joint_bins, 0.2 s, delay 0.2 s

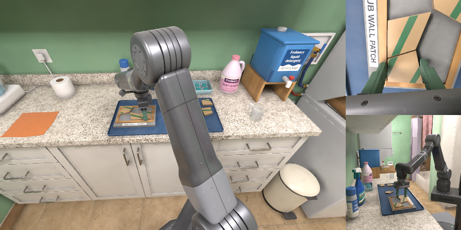R joints -68 45 70 0 65 -68, 339 508 915, 0 0 -100, 70 71 0, 54. Torso joints 418. Camera -99 48 1467, 62 41 -67, 55 -84 0

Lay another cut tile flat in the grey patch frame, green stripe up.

128 127 127 128 130 130 159 128
